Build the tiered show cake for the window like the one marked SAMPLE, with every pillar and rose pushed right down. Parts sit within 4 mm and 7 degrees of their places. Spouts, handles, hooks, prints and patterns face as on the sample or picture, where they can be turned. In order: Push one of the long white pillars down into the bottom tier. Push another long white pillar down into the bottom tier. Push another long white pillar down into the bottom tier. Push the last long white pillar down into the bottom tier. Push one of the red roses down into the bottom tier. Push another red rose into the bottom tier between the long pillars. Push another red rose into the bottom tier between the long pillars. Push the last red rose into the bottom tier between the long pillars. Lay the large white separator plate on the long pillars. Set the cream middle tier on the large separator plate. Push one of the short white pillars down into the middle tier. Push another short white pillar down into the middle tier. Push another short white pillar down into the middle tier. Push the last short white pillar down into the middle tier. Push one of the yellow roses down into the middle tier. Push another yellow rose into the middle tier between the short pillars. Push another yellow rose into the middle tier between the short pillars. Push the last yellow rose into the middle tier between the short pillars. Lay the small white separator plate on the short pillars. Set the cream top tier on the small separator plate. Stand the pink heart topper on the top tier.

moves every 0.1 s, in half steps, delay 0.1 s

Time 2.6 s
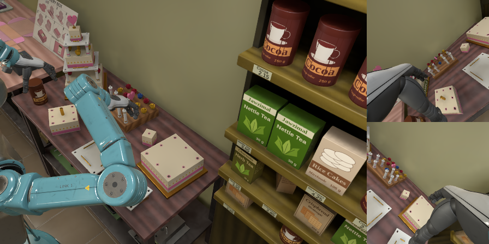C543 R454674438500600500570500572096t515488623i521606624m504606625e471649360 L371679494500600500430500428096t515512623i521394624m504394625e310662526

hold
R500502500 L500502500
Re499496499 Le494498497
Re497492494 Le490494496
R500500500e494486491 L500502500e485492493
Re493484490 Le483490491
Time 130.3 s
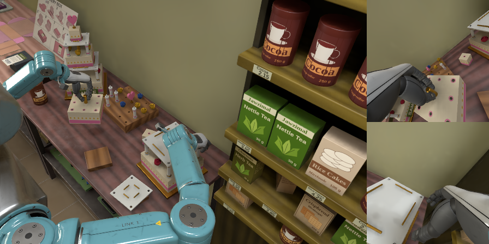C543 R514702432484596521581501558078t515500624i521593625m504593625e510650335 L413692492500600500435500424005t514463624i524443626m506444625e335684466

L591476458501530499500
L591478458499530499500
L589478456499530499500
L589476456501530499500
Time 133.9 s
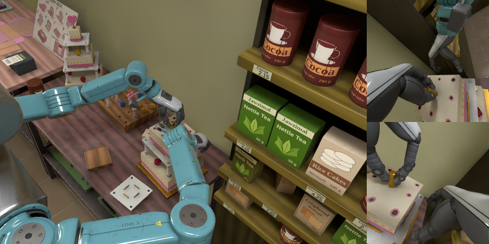C543 R514702432483596521581501558078t515500624i521593625m504593625e510650334 L497687452506600499400506507003t515463624i525444626m505446625e404666452

hold
hold
hold
L499500499t502490497i497507498m500503499
Lt499500500i500501500m500501500
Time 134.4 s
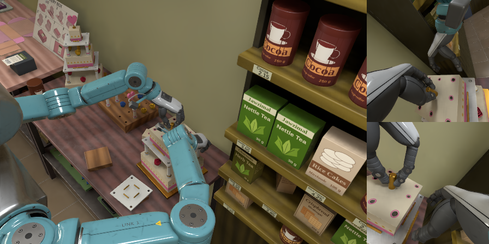C543 R514702432483596521581501558078t515500624i521593625m504593625e510650335 L497688452506600499400506507003t515463624i525444626m505446625e404667452

L499500501t500501500i500499500m500499500
Lt500502500i500499500m500498500
Li500498499m500497499
Lt500502500i500498500m500497500
Lt500507500i499491499m500490500
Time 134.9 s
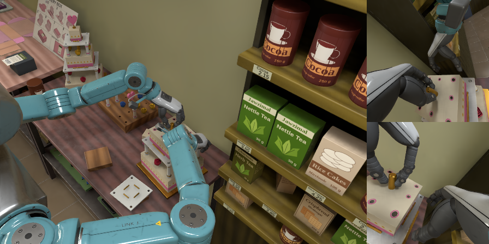C543 R514702432483596521581501558078t515500624i521593625m504593625e510650334 L497688452506600499400506507008t515466625i526441626m505444625e404667452

Lt500510499i499488499m500488500
Li499491499m501491500
Lt500505500i499496500
Li499500500
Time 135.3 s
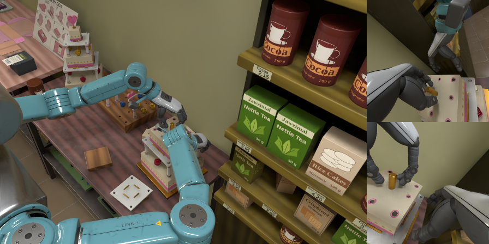C543 R514702432483596521581501558078t515500624i521593625m504593625e510650335 L497688452506600499400506507027t515474624i525431625m506432625e404667452

hold
R497500492 L500490500
R490498476 L500470500
R480498452 L487454504500498500500
R471498425 L465450518501496501500
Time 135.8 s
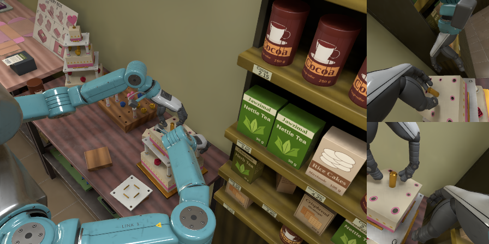C543 R512702429484596521581501558078t515500624i521593625m504593625e511650330 L497684452506600499400506507029t515476625i524431625m506432625e404665453

R465498408 L438468534501494501500
R461498401e502494411 L418500545500492503500
R461498401e496492411 L406528551500492503500
R461498404e490494411 L404536553499492501500
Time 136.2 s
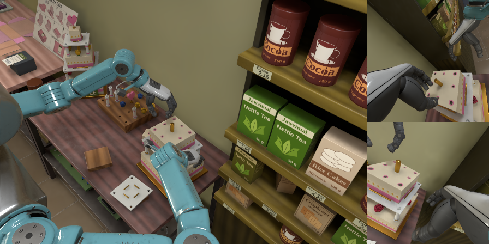C543 R506701412484596522581501558078t515500624i521593625m504593625e512649316 L485680459505600500400505503029t515476625i524431625m506432625e396667459

R466500415e486496424 L404536553499490504500
R475500438e487496445 L405534552499490504500
R485500465 L405534552500492503500
R494500486 L404536553500492503500
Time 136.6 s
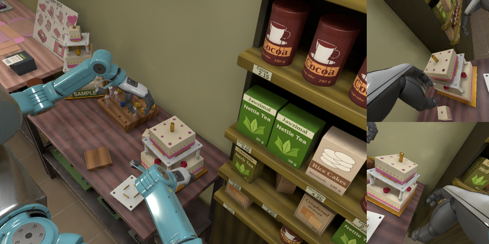C543 R499701394484596522581501558078t515500624i521593625m504593625e509649300 L465687470504600500400504496029t515476625i524431625m506432625e378676467

L404534553499490504500
L405534552499490504500
L405534552500492503500
L404534553500492503500
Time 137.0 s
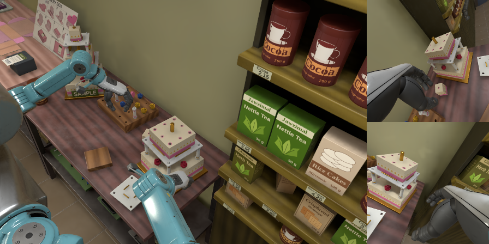C543 R498701393483596521581501558078t515500624i521593625m504593625e509648298 L444694481502600500401502489029t515476625i524431625m506432625e357681469

L406536551500490503500
L412542548500490503500
L432546537e429494488
L462546521499496501500
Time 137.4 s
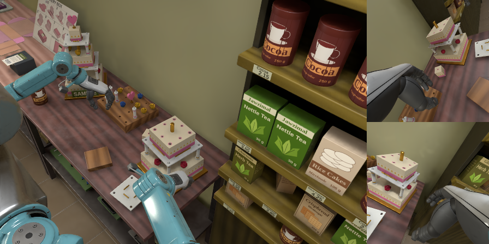C543 R498701393483596521581501558078t515500624i521593625m504593625e509648298 L424702492501600500402501482029t515476625i524431625m506432625e338682468

L486534508
L497518503
hold
hold
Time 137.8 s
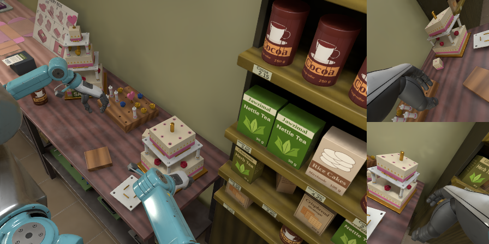C543 R498701393483596521581501558078t515500624i521593625m504593625e509648298 L419709495500600500402500481029t515476625i524431625m506432625e332682466

hold
B502503496
B506513485
B512527470
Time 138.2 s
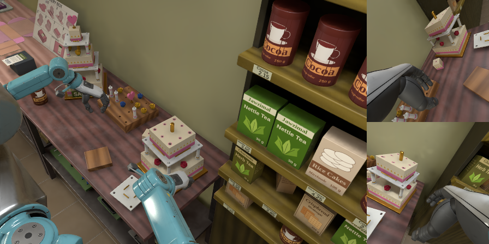C543 R498701392484596521582501557078t515500624i521593625m504593625e509648298 L420709495500600500402500482029t515476625i524431625m506432625e332682467

B517539457
B522547447
B524551442
B524550442
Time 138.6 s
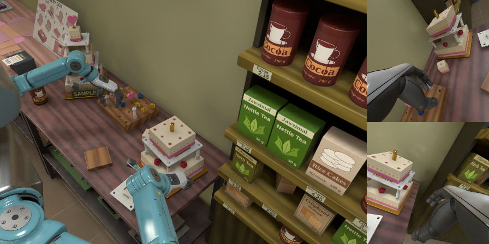C543 R498701393487596524589501545078t515500624i521593625m504593625e496648298 L435709506500600500400500496029t515476625i524431625m506432625e342682487

B522546447
B518538456
B512527469
B506513484
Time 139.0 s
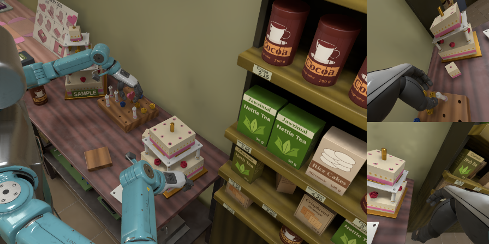C543 R497701394490596525595501531078t515500624i521593625m504593625e480648300 L452710515500600499401500511029t515476625i524431625m506432625e359682512

hold
hold
hold
hold
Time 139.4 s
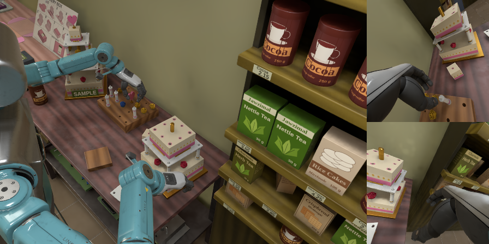C543 R497701394491596525595501530078t515500624i521593625m504593625e478648301 L454709515500600500401500513029t515476625i524431625m506432625e363682516

hold
hold
L500514500t501498500i500499500
L497530501i500501500
L497536501
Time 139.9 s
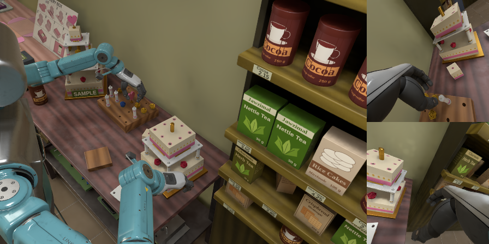C543 R497701394491596525595501530078t515500624i521593625m504593625e478648301 L454711515500600500401500513029t515475625i524431625m506432625e362683515

L498534499
L498520499
L498508499
hold
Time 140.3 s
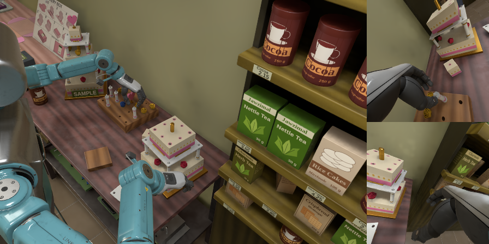C543 R497701394491596525595501530078t515500624i521593625m504593625e478648301 L454717516500600500401500513027t515474625i524432625m506432625e361684515

hold
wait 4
L502516501
L503536504
L501554503
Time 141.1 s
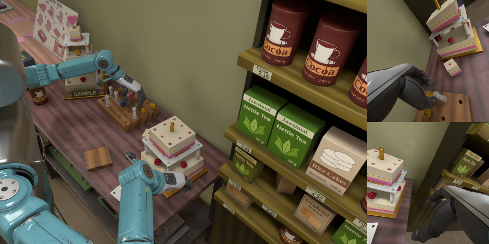C543 R497701394491596525595501530078t515500624i521593625m504593625e478648301 L454718516500600500401500513027t515474625i524432625m506432625e361685514

L500562500
L500558500
L500546500
L501524498
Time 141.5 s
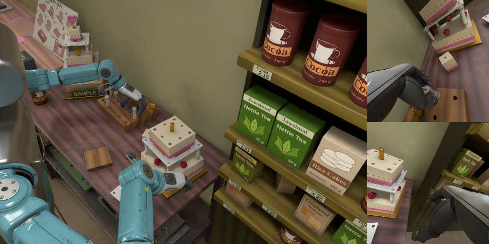C543 R497701394491596525595501530078t515500624i521593625m504593625e478648301 L454730516500600499401500513027t515474625i524432625m506432625e360689512

L498508499
hold
hold
Lt500497500i500502500m500502500
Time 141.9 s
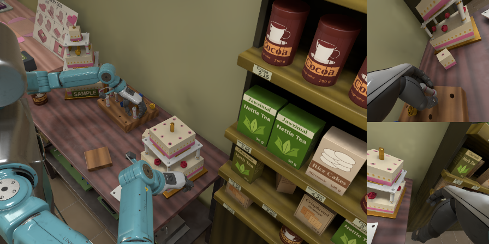C543 R497701394491596525595501530078t515500624i521593625m504593625e478648301 L454733516500600500401500513027t515474625i524432625m506432625e360690511

Lt500495500i500504500m500504500
Lt500495500m500504500
Lt500495500i500504500m500504500
Lt500495500i500504500m500504500
Lt500495500i500504500m500504500
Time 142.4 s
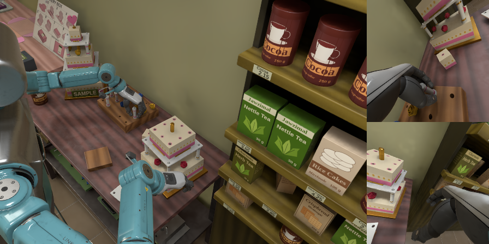C543 R497701394491596525595501530078t515500624i521593625m504593625e478648301 L454733516500600500401500513017t516468625i524436625m506436625e360690511

Lt500495500i500504500m500504500
Lt499495500i500504500m500505500
Lt499495500i500504500
Lt500500499i500505500m500499500
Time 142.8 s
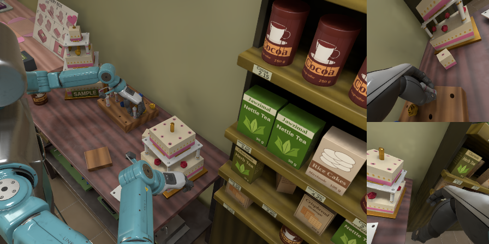C543 R497701394491596525595501530078t515500624i521593625m504593625e478648301 L454733516500600500401500513008t515464625i524441625m506440626e360690511

Lt500495498i500501499m500502499
Lt501488495i499503498m500505497
Lt502486495i499504498m500506497
Lt502490497i499504499m500505498
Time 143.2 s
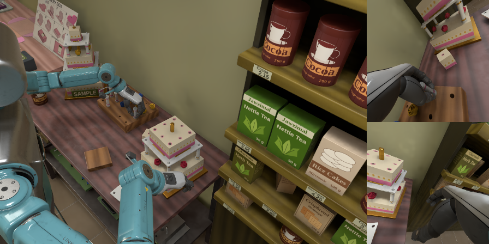C543 R497701394491596525595501530078t515500624i521593625m504593625e478648301 L454733516500600500401500513006t515462624i524441625m507441625e360690511

L500498500t502489497i499505498
L500482500m499505498
L502460501
L503440499
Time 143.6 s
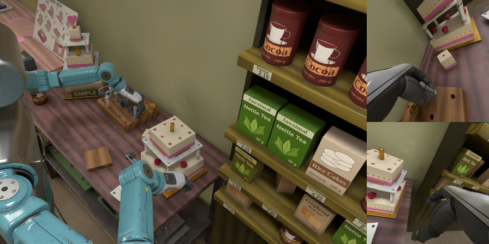C543 R497701394491596525595501530078t515500624i521593625m504593625e478648301 L454730516500600500401500513005t515461624i524441625m506441625e360689511

L501426498
L504420496
L509418491
L515416483
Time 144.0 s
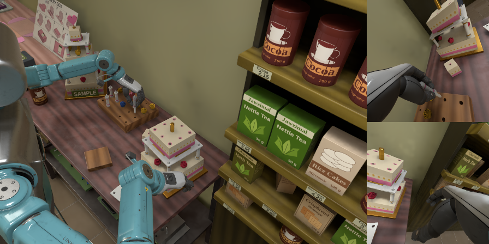C543 R497701394491596525595501530078t515500624i521593625m504593625e478648301 L455715515500600500401500513005t515461624i524441625m506441625e361685514

L523416476
L533422465500502500500
L541428454
L551434443500502500500
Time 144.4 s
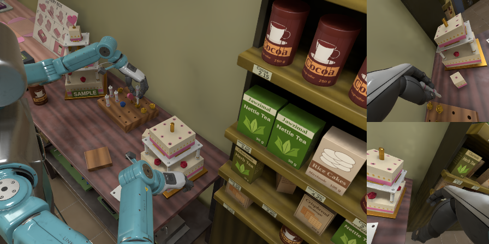C543 R497701394491596525595501530078t515500624i521593625m504593625e478648301 L462696508500600500401500513005t515461624i524441625m506441625e374679516

L559442436500502500500
L566454428500504500500
L570462423
L572464420500502500500
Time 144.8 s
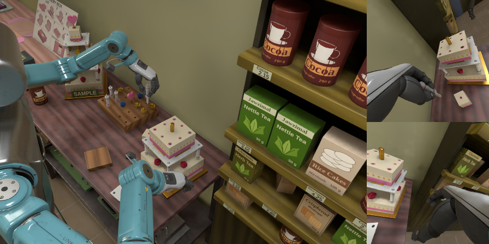C543 R497701394491596525595501530078t515500624i521593625m504593625e478648301 L473686495500600500401500515005t515461624i524441625m506441625e388676513

L573466418498502499500
L575468419498504499500
L574468421501504498500
L572466420i498507498m500506497
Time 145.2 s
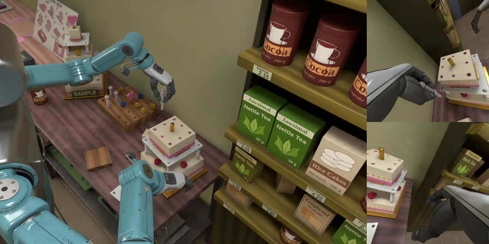C543 R497701394491596525595501530078t515500624i521593625m504593625e478648301 L489679478499600499402500517005t515461624i524441625m506441625e407671504

L572466420501502498500t501488496m500507497
L572466420498504499500t502486495i498508498
L571472422t502485494i498508497m500508497
L562496431501502498500
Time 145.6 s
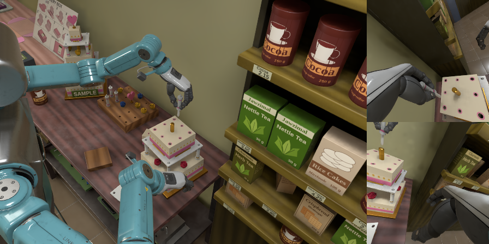C543 R497701394491596525595501530078t515500624i521593625m504593625e478648301 L504672461499600499402499519004t515461624i524441625m506441625e422662490

L551522443501502498500
L532538467
L513540488
L503526499t501488496i499507498m499506497
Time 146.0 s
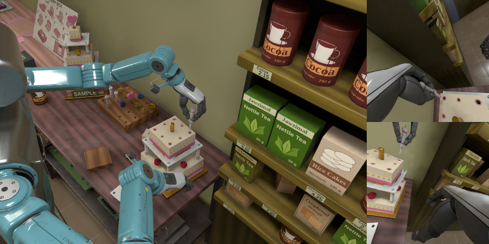C543 R497701394491596525595501530078t515500624i521593625m504593625e478648301 L514678450500600500402500520004t515461624i523441625m507442625e429659479

Lt501490497i499506498m499505498
hold
Lm500505498
L497502501
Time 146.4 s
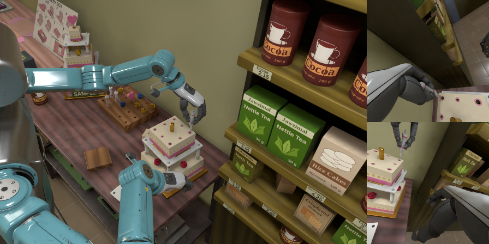C543 R497701394491596525595501530078t515500624i521593625m504593625e478648301 L514679450500600499402500520005t515461624i523441625m506442625e429660479

L496504500500500496500
L493508501499500493500
L493512501499500493500
L494514499498500495500
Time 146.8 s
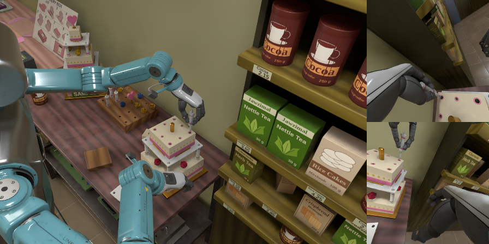C543 R497701394491596525595501530078t515500624i521593625m504593625e478648301 L513680451503600499402504520005t515461624i523441625m506442625e428663480

L496514498
L498514499
L500510500
Lt501489496
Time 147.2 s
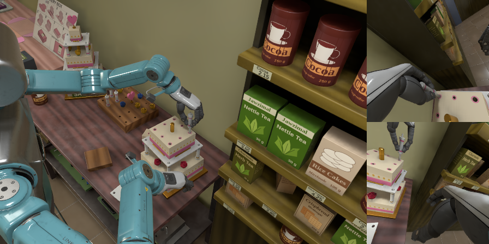C543 R497701394491596525595501530078t515500624i521593625m504593625e478648301 L512682450506600499402506520005t515462624i523442625m506442625e426666482

Lt502487496i499507498m500506498
L500504500t502485494i499508497m500506497
L500506500m500507497
L500516500
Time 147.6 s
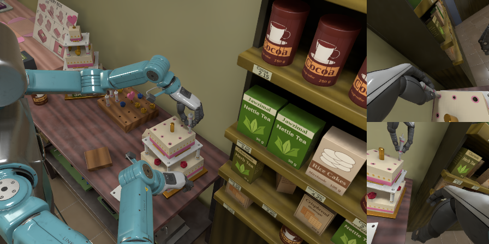C543 R497701394491596525595501530078t515500624i521593625m504593625e478648301 L512683450506600498402506520004t515461624i524442625m506442625e426666482

L497528501
L497538501
L500542500
L500542500
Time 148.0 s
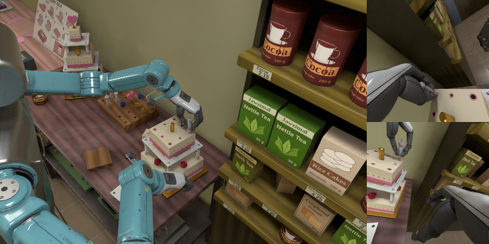C543 R497701394491596525595501530078t515500624i521593625m504593625e478648301 L512687450506600499402506520004t515461624i524442625m506442625e425669482

L497538501
L497526501
L497524501
L499514502
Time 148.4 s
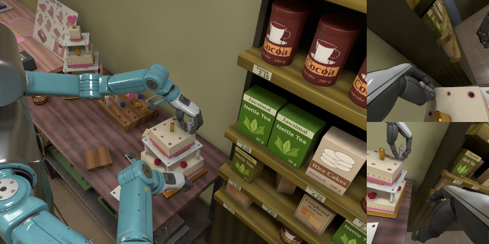C543 R497701394491596525595501530078t515500624i521593625m504593625e478648301 L512690450507600498402507520004t515461624i524443624m506442624e424671482

L499504502
L499502502
hold
hold
Lt501492498i499503499m500504499
